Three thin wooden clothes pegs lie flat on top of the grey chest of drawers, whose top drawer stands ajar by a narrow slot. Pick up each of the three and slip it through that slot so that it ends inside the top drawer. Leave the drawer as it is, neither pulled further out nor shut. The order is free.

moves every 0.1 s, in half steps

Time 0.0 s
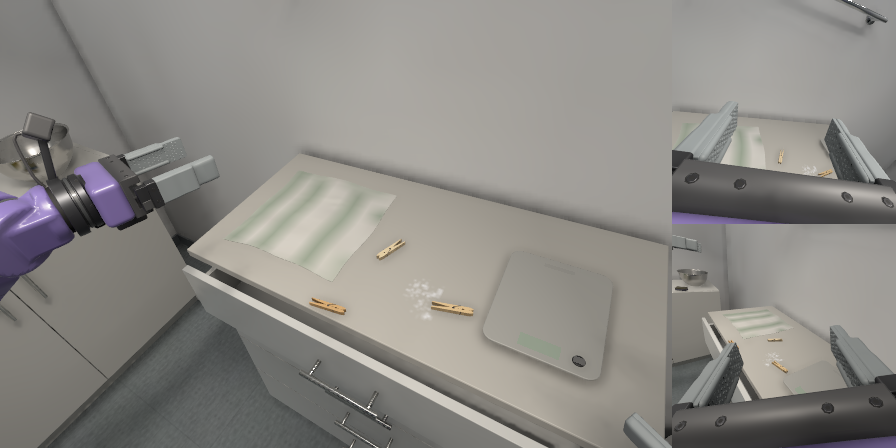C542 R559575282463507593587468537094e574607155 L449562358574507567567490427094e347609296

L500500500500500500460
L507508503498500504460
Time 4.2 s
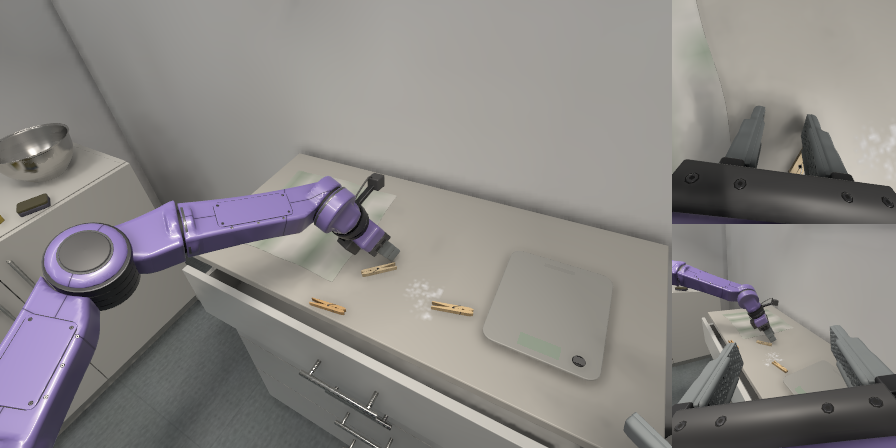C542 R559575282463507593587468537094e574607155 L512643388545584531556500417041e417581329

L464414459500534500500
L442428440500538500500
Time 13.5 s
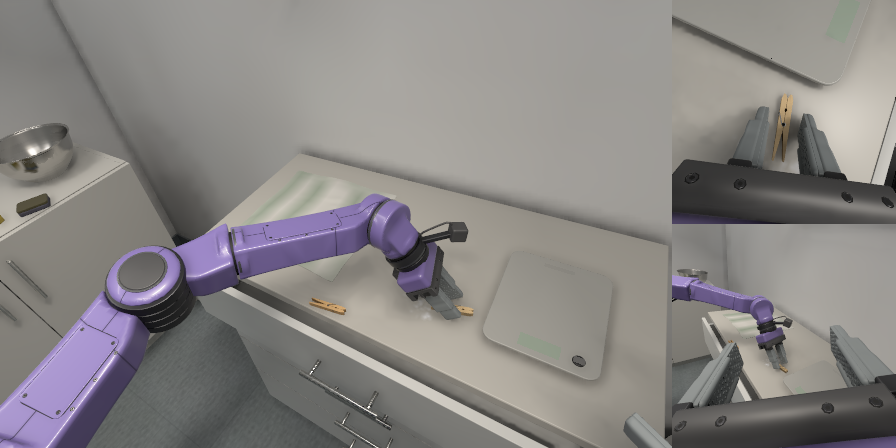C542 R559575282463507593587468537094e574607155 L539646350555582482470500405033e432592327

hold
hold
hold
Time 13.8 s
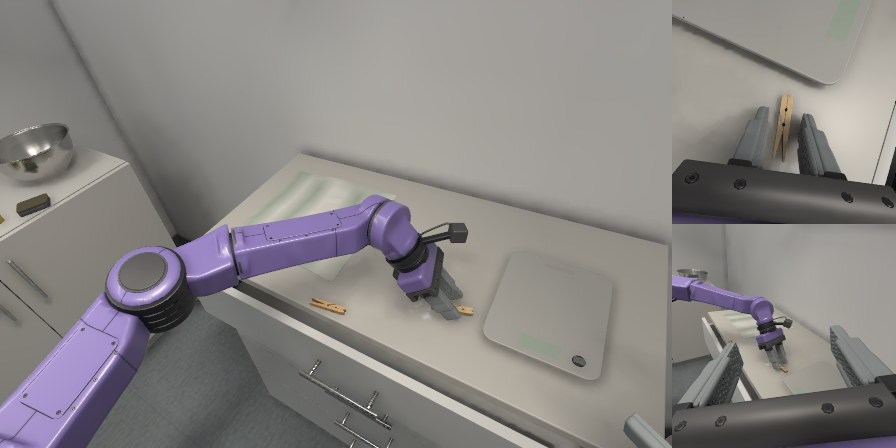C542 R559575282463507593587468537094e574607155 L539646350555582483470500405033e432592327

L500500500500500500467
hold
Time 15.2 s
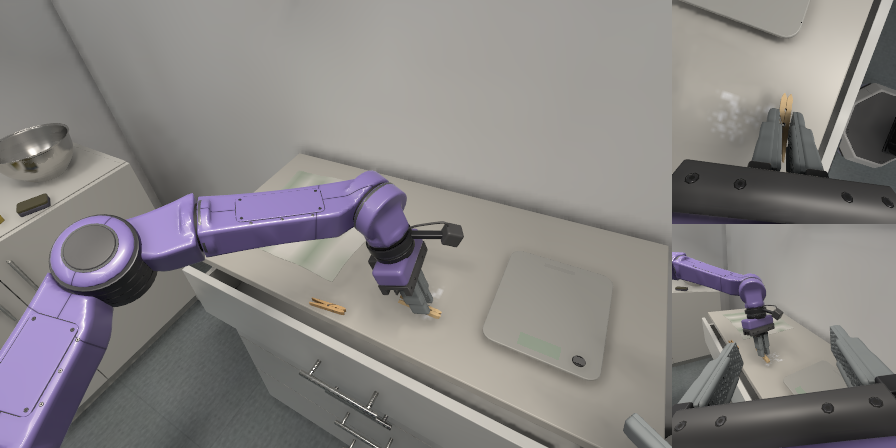C542 R559575282463507593587468537094e574607155 L521635343531595489459503409012e426576326

L377504454517518541500
L387518455517516541500
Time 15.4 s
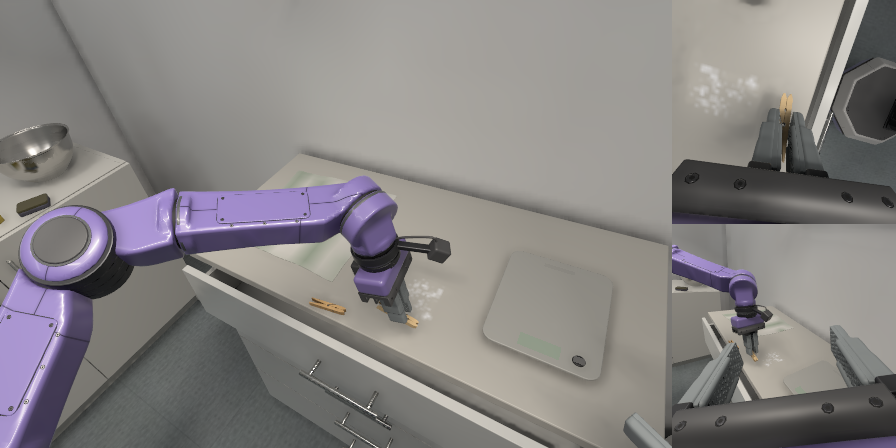C542 R559575282463507593587468537094e574607155 L514635341523597492456503410012e421571325

L409526464516516540500
L438530474514514536500
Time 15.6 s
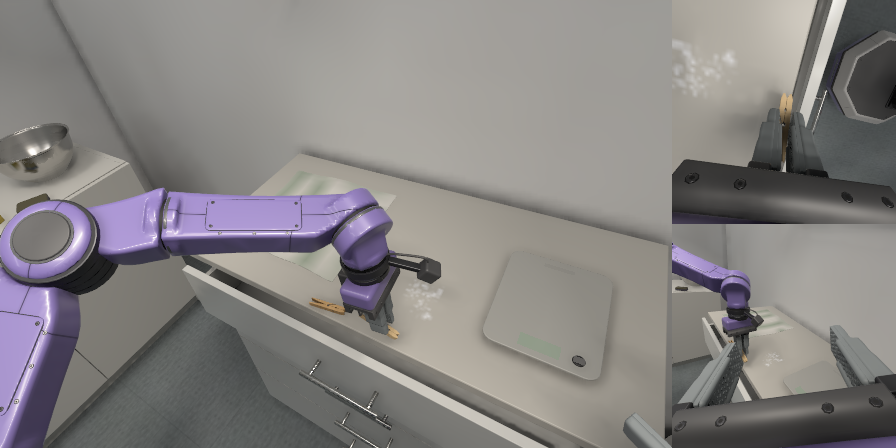C542 R559575282463507593587468537094e574607155 L506636337512599496452502412012e418568324

L464526485511512528500
L484518494
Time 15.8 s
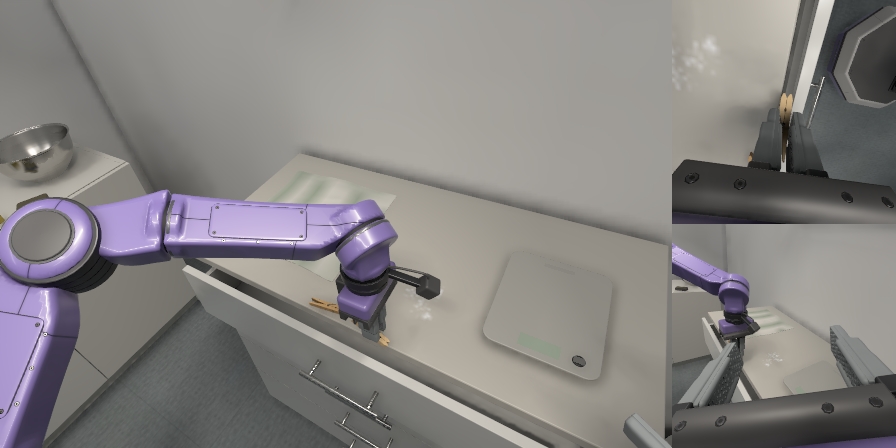C542 R559575282463507593587468537094e574607155 L502639336502600499448500415012e420566323

hold
L497504499
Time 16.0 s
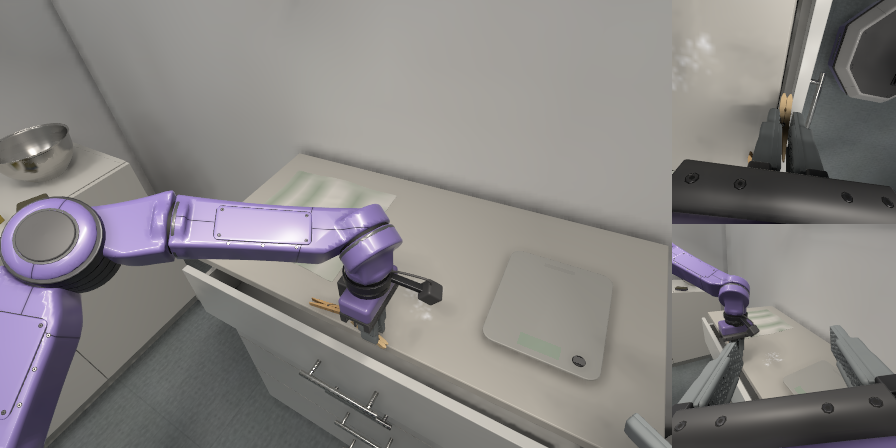C542 R559575282463507593587468537094e574607155 L502640336500600500447500415012e421566322

hold
hold
hold
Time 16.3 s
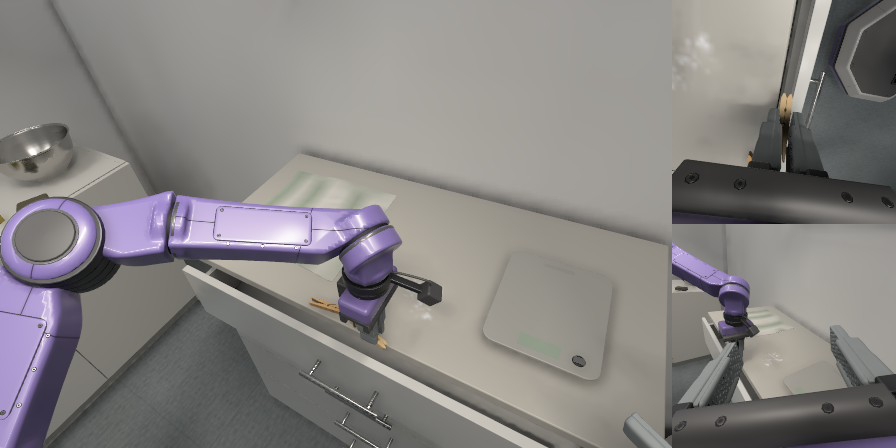C542 R559575282463507593587468537094e574607155 L502640336500600500447500415012e421566322

L500510500
L500522500498502501500
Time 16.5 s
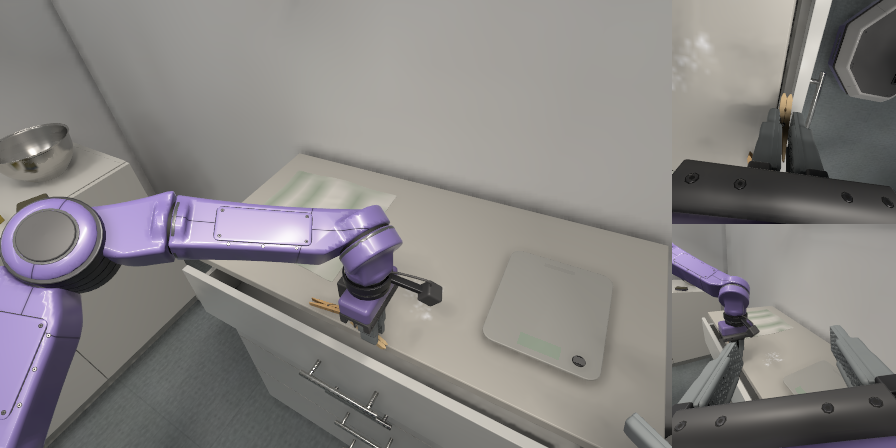C542 R559575282463507593587468537094e574607155 L502640335500600500447500415012e421566322

L500534500
L500540500
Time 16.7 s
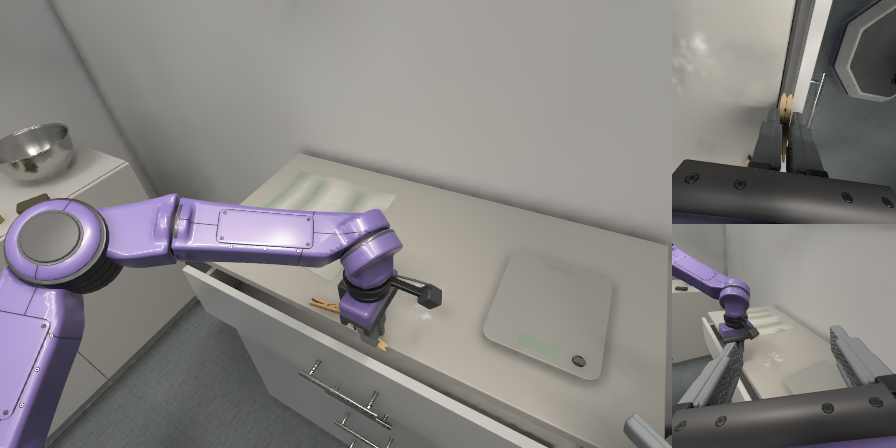C542 R559575282463507593587468537094e574607155 L502642335499600500447500415012e422567323

L500536500
L500528500
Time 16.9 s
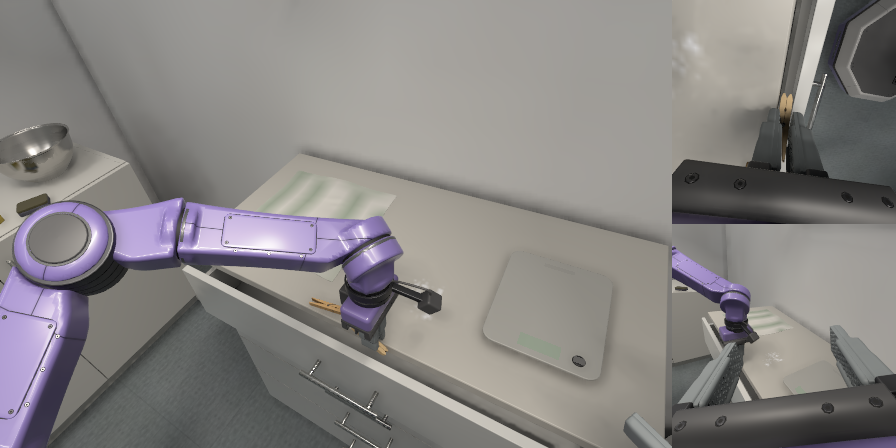C542 R559575282463507593587468537094e574607155 L502646336499600500446499416012e422568323

hold
hold
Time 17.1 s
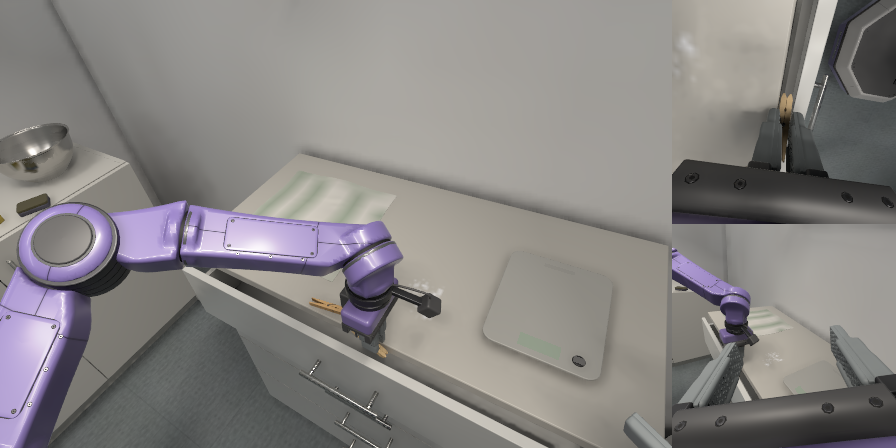C542 R559575282463507593587468537094e574607155 L502647336499600500446499416012e422569324

hold
hold
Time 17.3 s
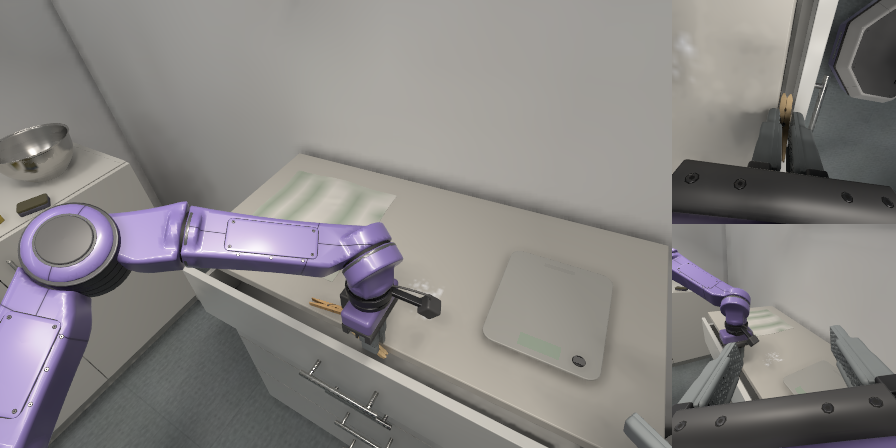C542 R559575282463507593587468537094e574607155 L502648336499600500446499416012e422569324

hold
L500500500500500500511
hold
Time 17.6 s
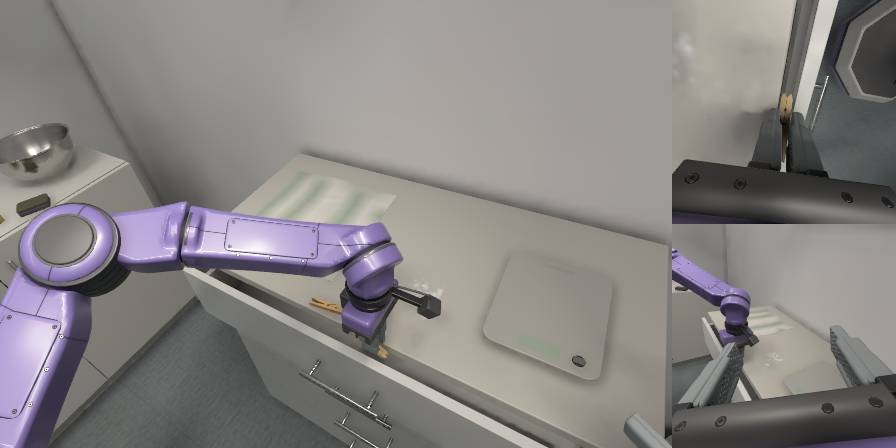C542 R559575282463507593587468537094e574607155 L502648336499600500446499416022e422569324

hold
hold
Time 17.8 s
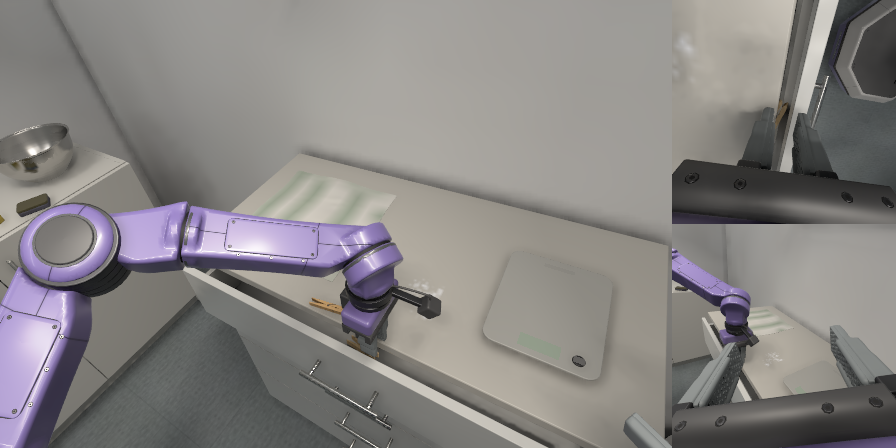C542 R559575282463507593587468537094e574607155 L502648336499600500446499416023e422569324

L498492501497498495518
L498478501495496489500
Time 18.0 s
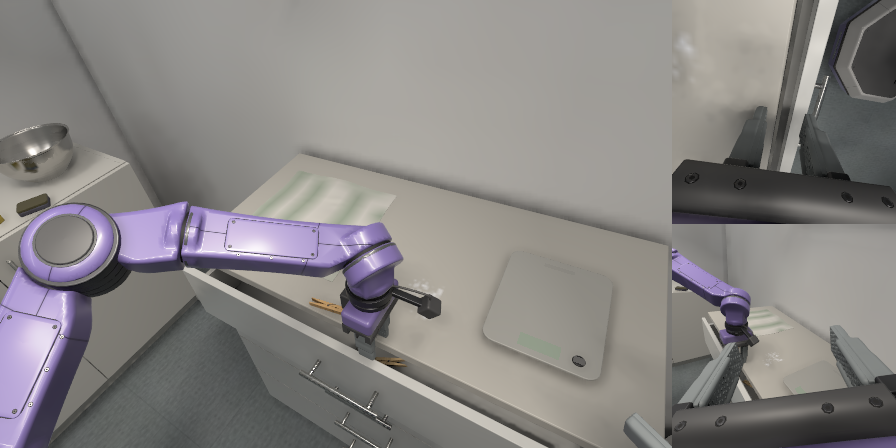C542 R559575282463507593587468537094e574607155 L502648336499600500446499416037e422569324

L489456509490494480500
L476436523488492474500
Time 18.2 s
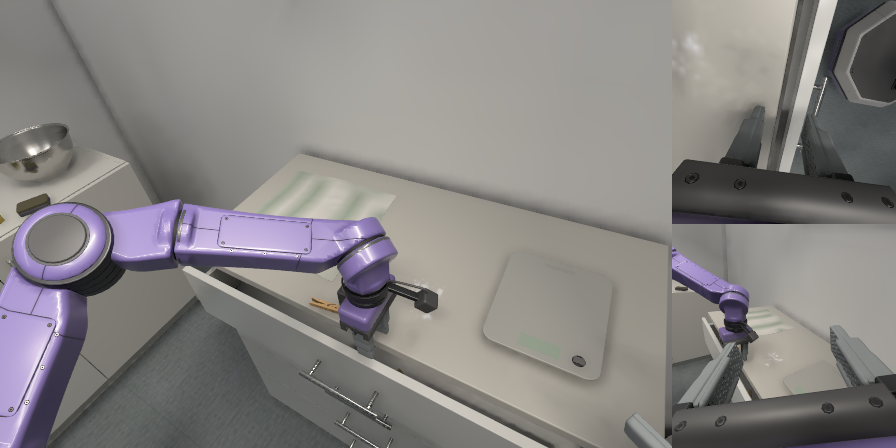C542 R559575282463507593587468537094e574607155 L502645336504600498448500415041e419569324

L457428540485492469500
L441432555483490466500
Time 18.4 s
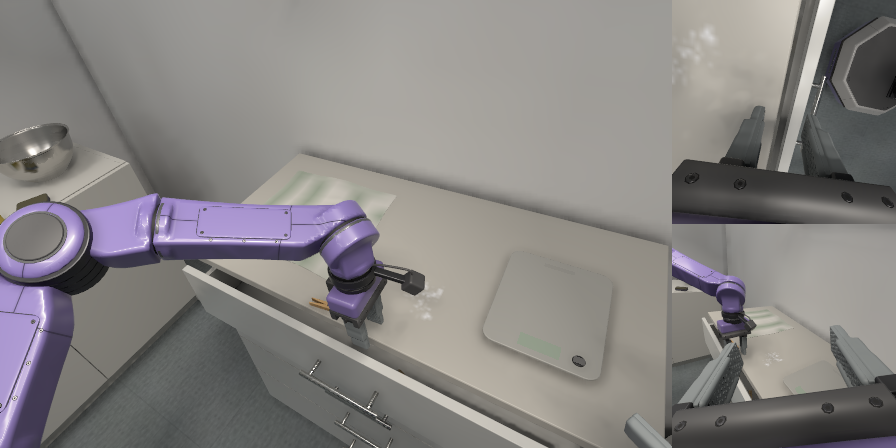C542 R559575282463507593587468537094e574607155 L499640338511599494450501414041e412569325

L426446570481490464500
L419464577480490465500
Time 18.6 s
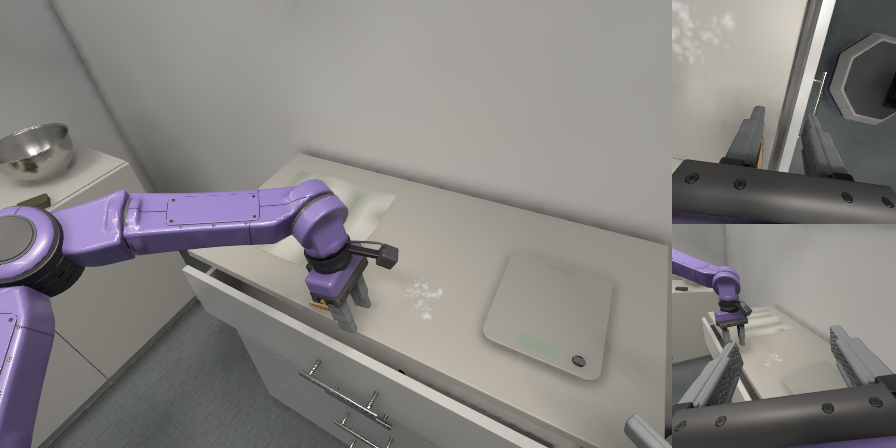C542 R559575282463507593587468537094e574607155 L494635343521597490452501412041e403571326

L420482579481490464500
L424500574483490466500
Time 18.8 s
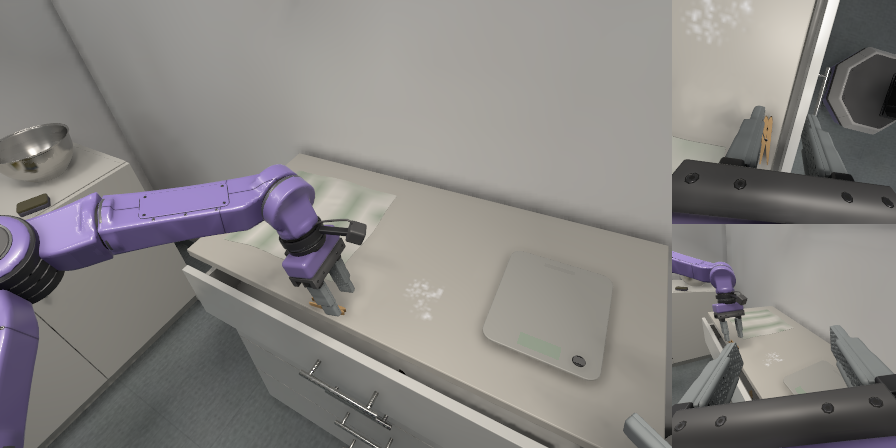C542 R559575282463507593587468537094e574607155 L488633349530594485454501411041e394574326

L439514561484490468500
L461522542486492471500
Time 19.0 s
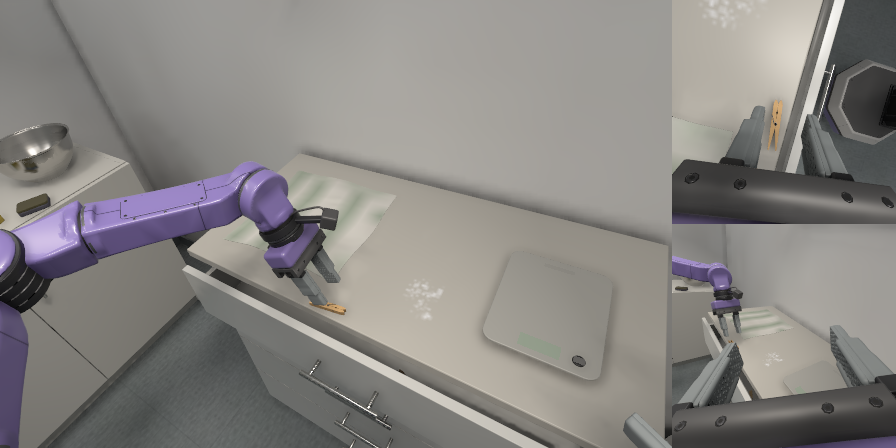C542 R559575282463507593587468537094e574607155 L484633353537591483456501410041e387578325

L480522525489494479500
hold
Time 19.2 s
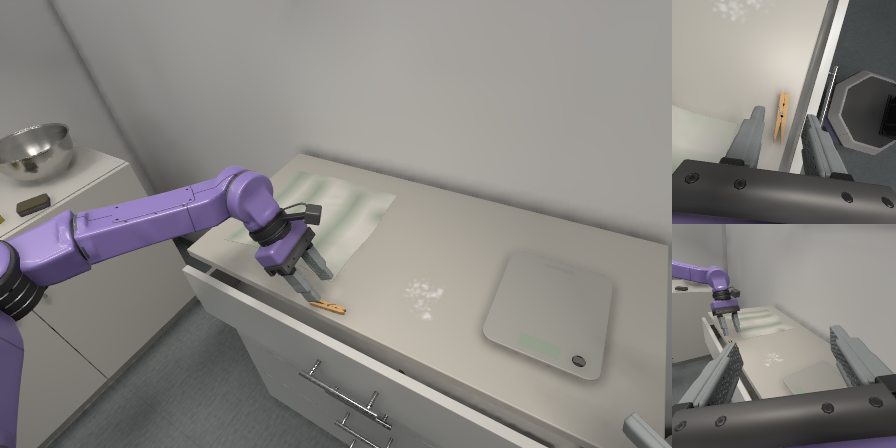C542 R559575282463507593587468537094e574607155 L480635357546587480459501409041e383582325

L498508504496498493500
hold
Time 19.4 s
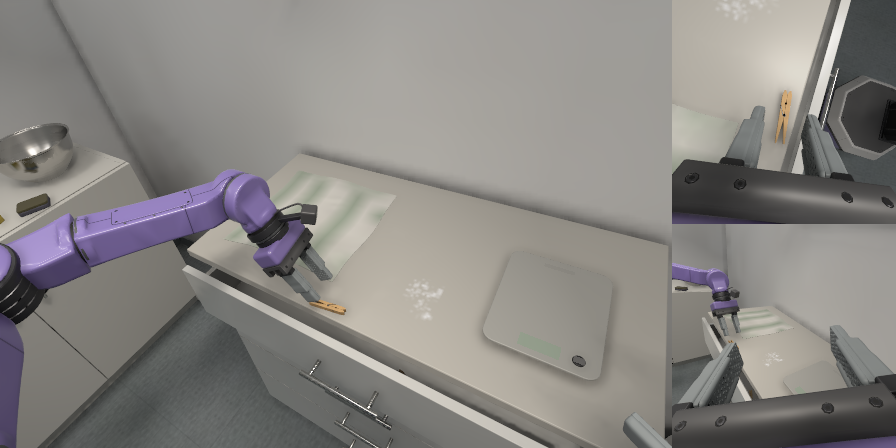C542 R559575282463507593587468537094e574607155 L480636358548585479459500409041e383583325

hold
L500500500
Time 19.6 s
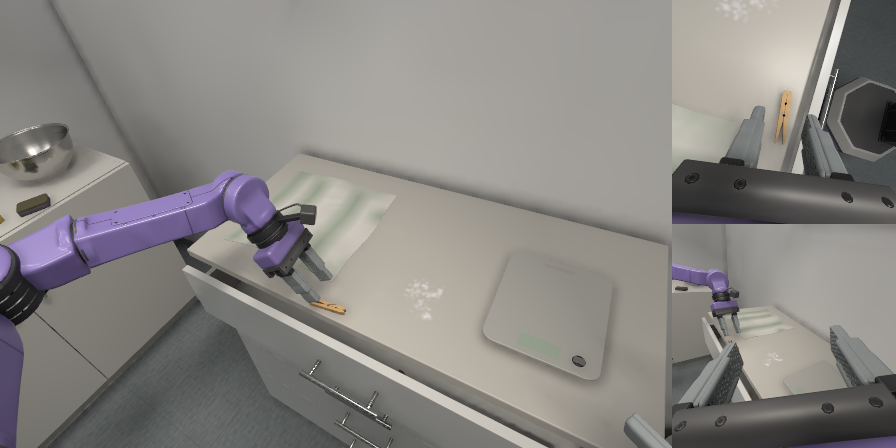C542 R559575282463507593587468537094e574607155 L480636357549585479459500409041e382583325

hold
L505508497500500500492
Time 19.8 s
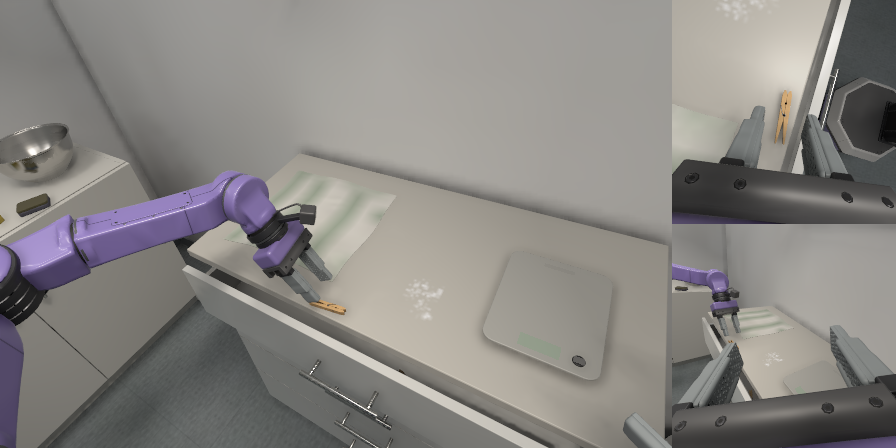C542 R559575282463507593587468537094e574607155 L480636358549585478459500409041e382583325

L510524493
L514540488501500502500
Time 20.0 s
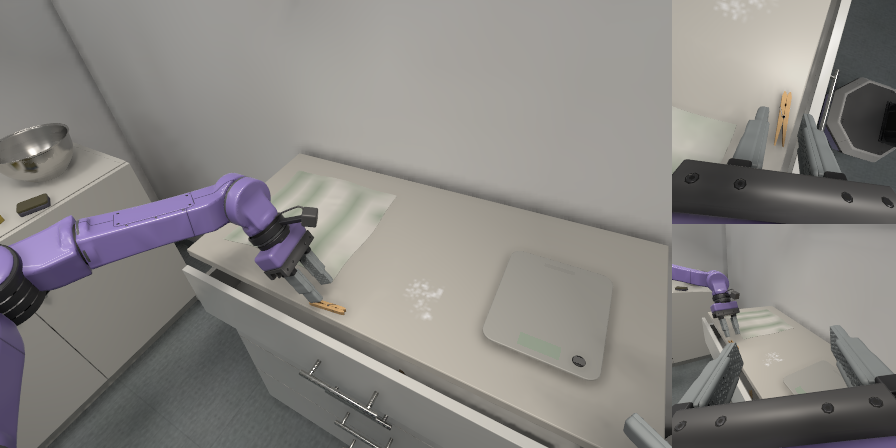C542 R559575282463507593587468537094e574607155 L481638357549585478459500409033e383583325

L515550490
L511548491
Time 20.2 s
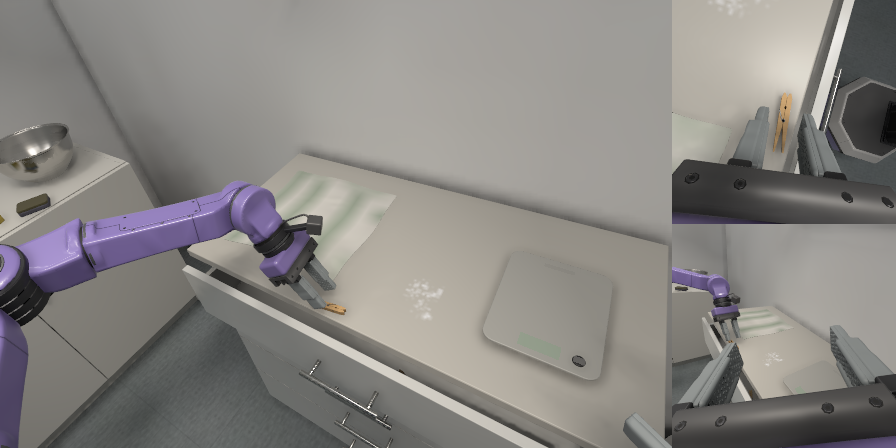C542 R559575282463507593587468537094e574607155 L482642356548585479460500409033e383584326

L508538495
L505526497
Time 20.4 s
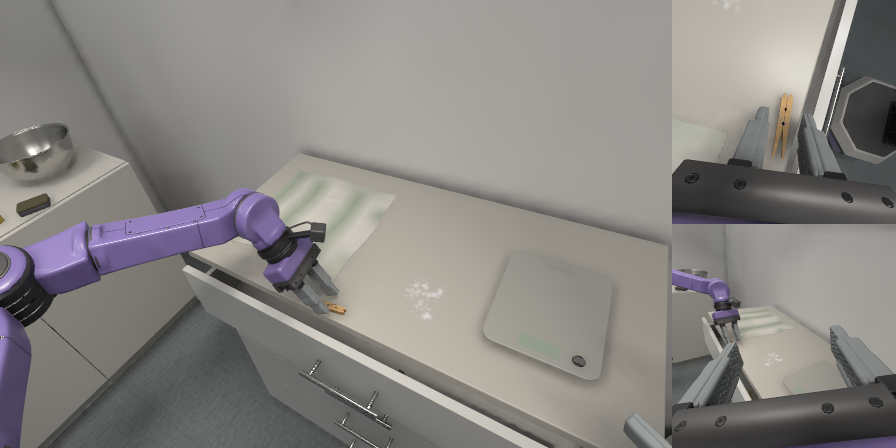C542 R559575282463507593587468537094e574607155 L482644356548585479459500409033e384585326

hold
hold
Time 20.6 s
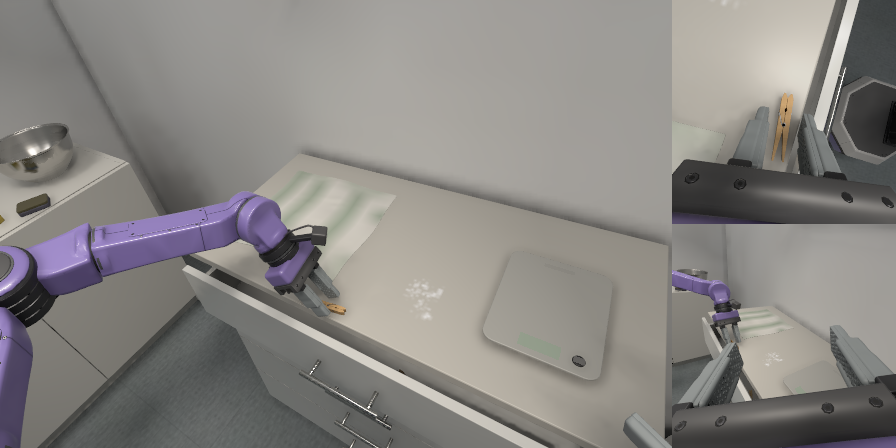C542 R559575282463507593587468537094e574607155 L483646356548585479459500409033e384586326

hold
hold
L499500498500500500467
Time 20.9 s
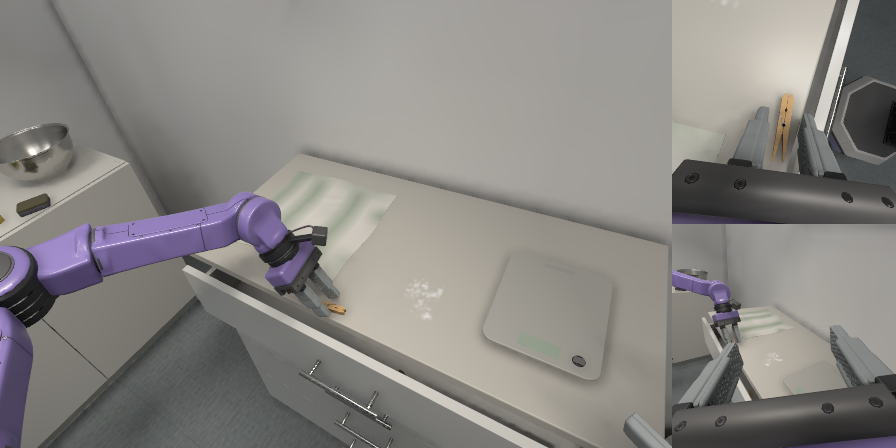C542 R559575282463507593587468537094e574607155 L483646356548585479459500409033e384586326

hold
hold
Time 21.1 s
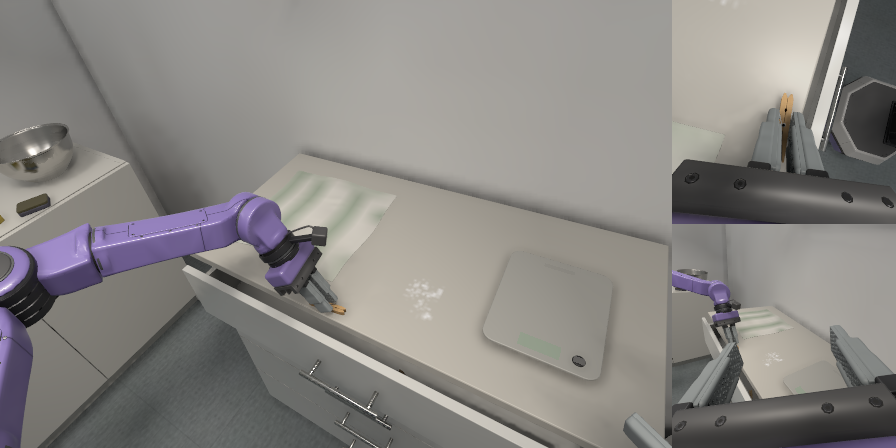C542 R559575282463507593587468537094e574607155 L483646356548585479459500409012e384586326

hold
L500496500501500502500
L501486502505502508500
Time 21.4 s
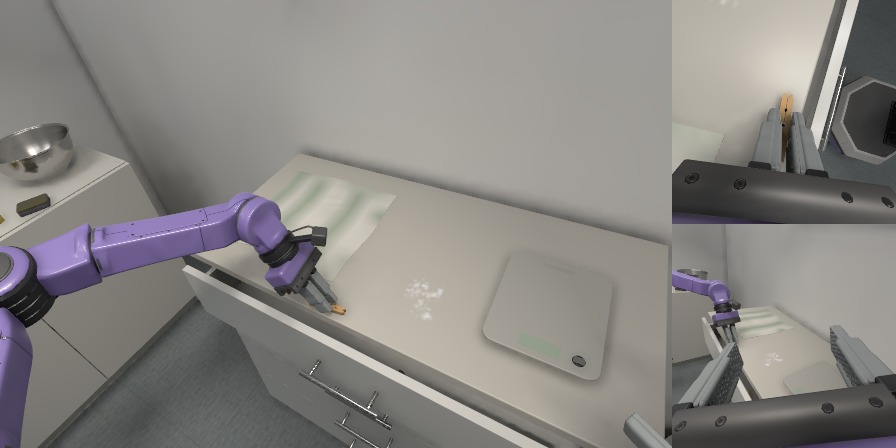C542 R559575282463507593587468537094e574607155 L483646356548585479460500409012e384586326

L500472500508504516500
L494452499515508526500
